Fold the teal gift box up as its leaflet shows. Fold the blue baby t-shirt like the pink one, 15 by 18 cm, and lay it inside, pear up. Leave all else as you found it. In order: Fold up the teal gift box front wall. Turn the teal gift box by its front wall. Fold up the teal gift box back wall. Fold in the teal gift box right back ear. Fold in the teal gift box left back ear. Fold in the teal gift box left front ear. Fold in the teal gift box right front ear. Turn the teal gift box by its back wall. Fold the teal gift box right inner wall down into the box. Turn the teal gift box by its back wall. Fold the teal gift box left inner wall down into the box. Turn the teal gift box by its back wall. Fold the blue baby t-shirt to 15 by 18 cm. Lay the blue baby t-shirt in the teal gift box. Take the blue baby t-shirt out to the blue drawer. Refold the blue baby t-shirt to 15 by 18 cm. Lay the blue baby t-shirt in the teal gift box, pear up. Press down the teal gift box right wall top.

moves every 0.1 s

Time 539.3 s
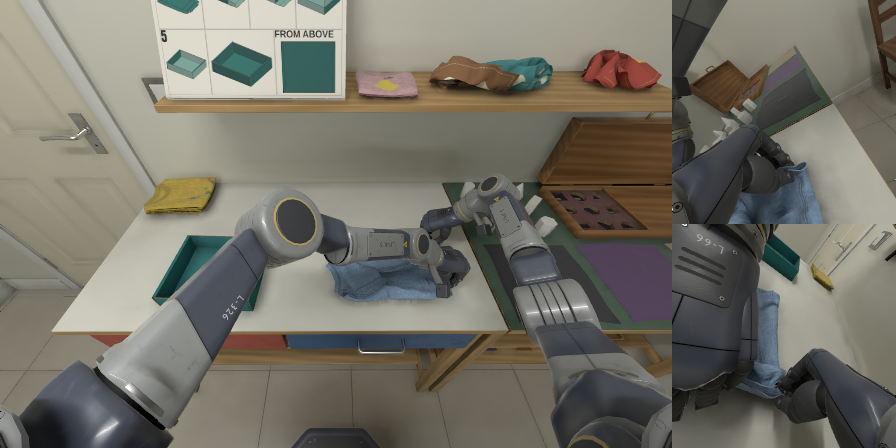C546 R570651373504600498404505527000t514539624i520552626m503546625r487546622l472549609e585598295 L574651341516599504404516477000t514461626i521449626m505450626r487453621l473451610e480563307 E500546

R509507498500500498500 L509507498500498499500
R509506498500500498500 L508506499501498499500
R505503499 L505503498
L501500499
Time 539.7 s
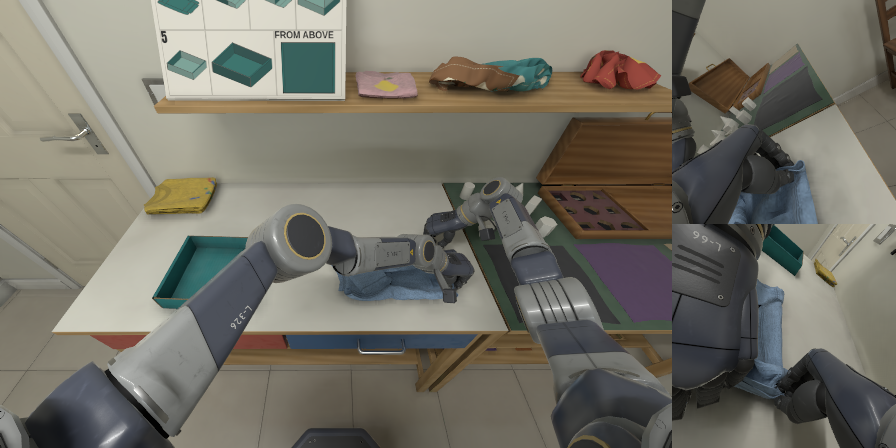C546 R573654373506600498404507527000t514539624i520552626m503546625r487546622l472549609e585597295 L577654341516599505405517475000t514461626i521449626m505450626r487453621l473451610e483568305 E500546

hold
hold
hold
hold
R498499498
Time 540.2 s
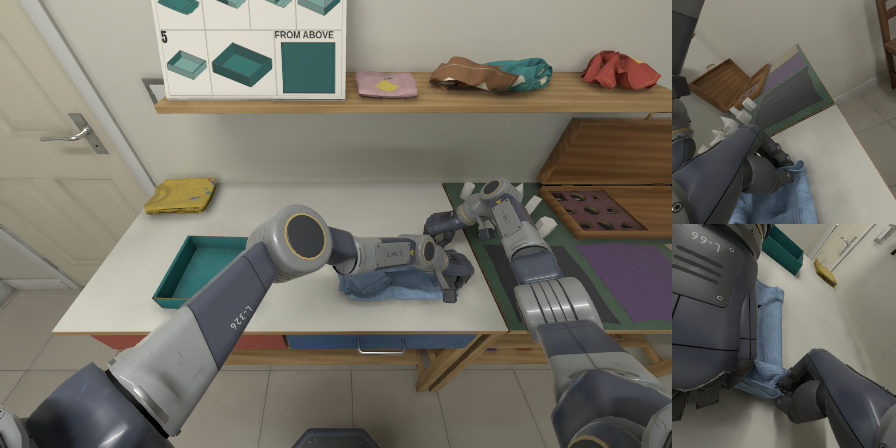C546 R573654373507600498404507527000t514539624i520552626m503546625r487546622l472549609e585597295 L577654341516599505405517475000t514461626i521449626m505450626r487453621l473451610e483568304 E500546

hold
hold
hold
R501500498t503519493i499488495m501496498r500502500l500501500 L501500499t503476491i498514495m500505497r500499501l499499500
R502500498t502508497i500498498m501505500r500508500l500506500 L502499498t502485494i499508497m499502498r500497501l500497500
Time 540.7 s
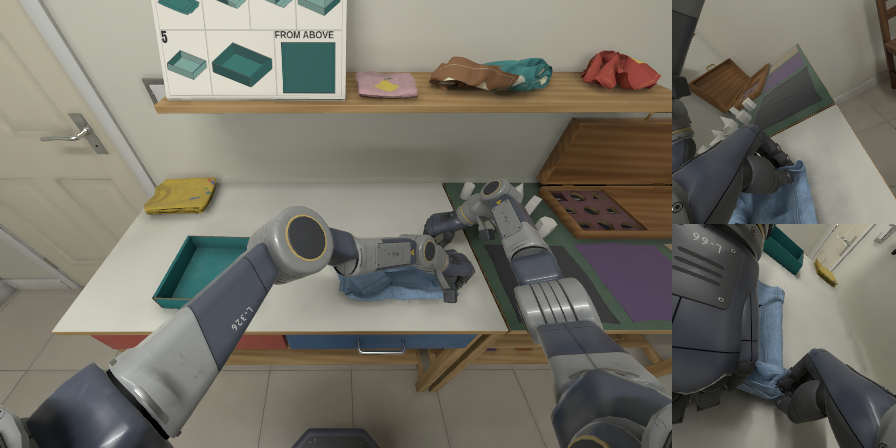C546 R574655373507600498404507527000t514540624i520552626m503547625r487548622l472550609e585597295 L578654341516599505405517475000t514461626i520448626m505449626r487452622l472450610e483569304 E500546

R502493499t501495500i501511501m500513501r500514500l499514501 L501491498t502503499i500490501m499491500r500489500l499487500
R501486499t501498500i501503499m501508500r500507500l500506500 L499480498t502500499i501497500m500497500r500494500l499494500
R500482498t501488501i500510499m501513500r500509500l500510500 L495476498500499499500t502509499i500489499m500489500r500488500l500492500
R500482496t501495501i500503499m501505500r500504500l501504499 L491477496500497500500t500504500i500498499m500497500r500497500l501498500
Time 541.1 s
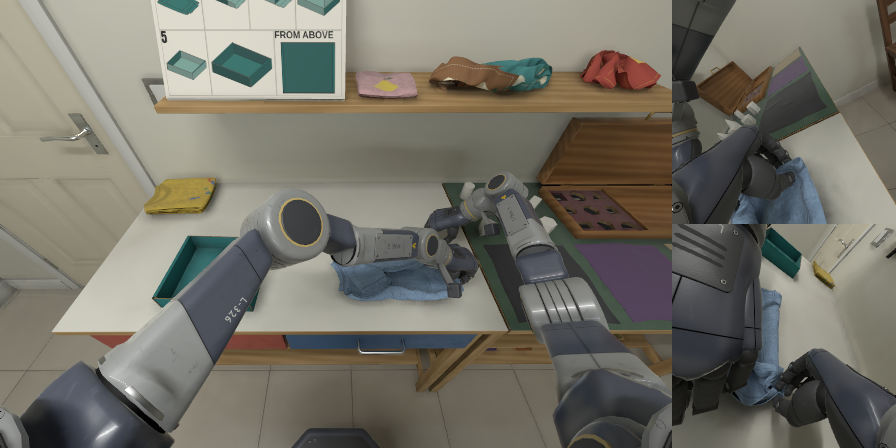C546 R574649373507600498404507527012t515533624i521561625m504561625r487560622l472562610e587597295 L577647340517598505405518474009t515465624i521441626m504441625r487441622l472440610e482562305 E500546

R502483495500502500500t500493500i500506500m500507500r500507500l500507500e502501498 L486480494500495500500t500509500i500492499m500491500r500491500l501492500
R504484494500503501500t500496500i500503500r500505500l500505500 L481482492500493500500t500504500i500497500m500497500r500496500l500495500
R504487493500504501500 L481486492500493500500t500505500i500495500m500495500r500495500l500494499
R504490492500504501500 L483489494499494500500m500498500
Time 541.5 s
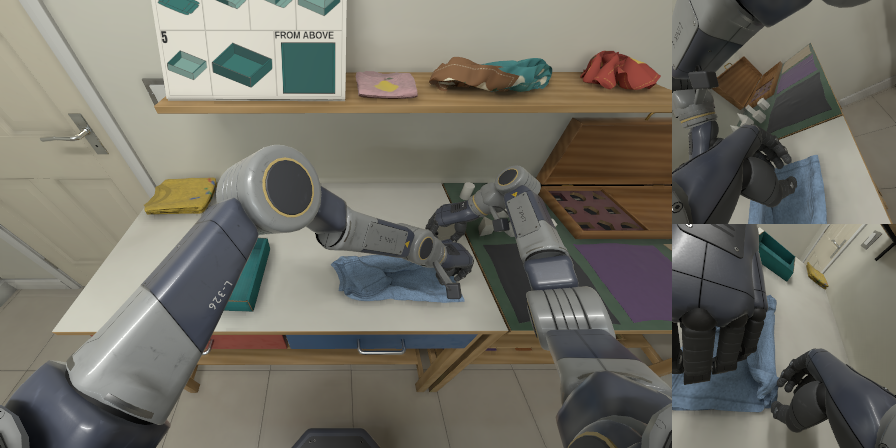C546 R576643371505600498405506532021t515529624i521565625m504565625r487566622l472568609e589598292 L570640337516598507408518464020t515471624i521436625m504435625r487435622l472434609e480547305 E500546

R504492493501504501500 L484491495499495500500
R505491493501504502500i500501500 L486492497500497500500t500501500m500499500r500499500l500499500
R506489490501506502500 L492495498500498500500t500501500
R506489490501506502500
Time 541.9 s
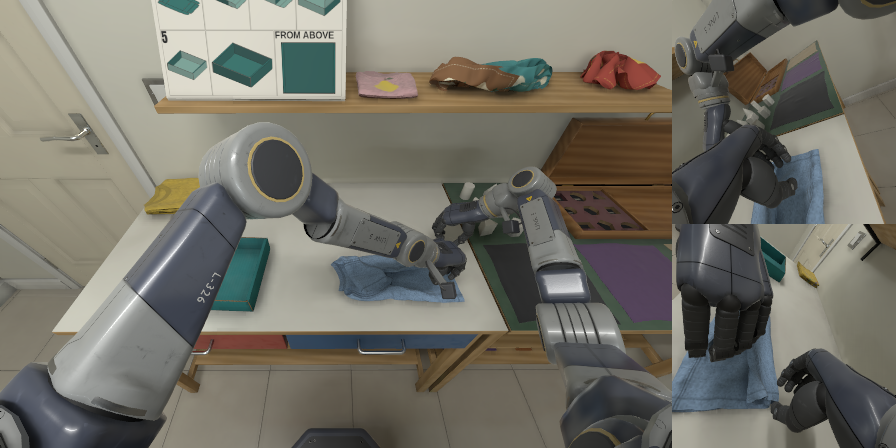C546 R579639368503600500408503539022t515528624i521566625m504565625r487566622l472568609e592601288 L565637337517598506410518460023t515472624i521435625m504434625r487434622l472432609e478540305 E500546

R503494493500503501500
hold
L499499499
hold
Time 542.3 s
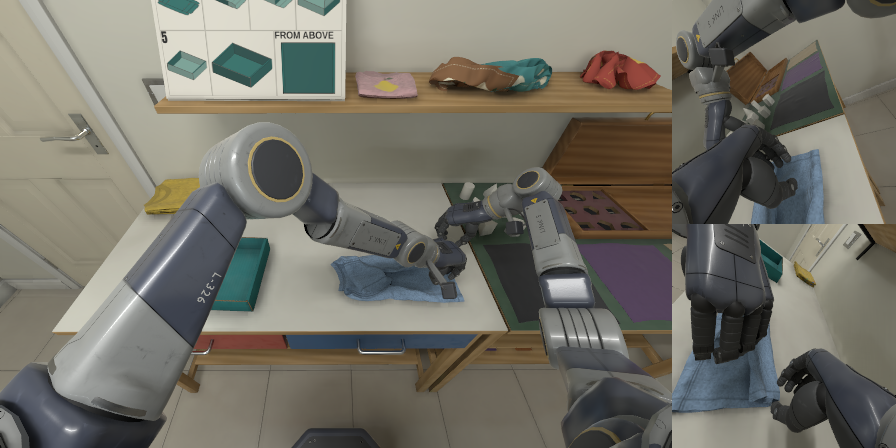C546 R579639367502600499409502541022t515528624i521566625m504565625r487566622l472568609e592602286 L565637337516598507410518460023t515472624i521435625m504434625r487434622l472432609e478540305 E500546

hold
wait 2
L499499498500500499500
L499500498500501497500
L499500498501501496500
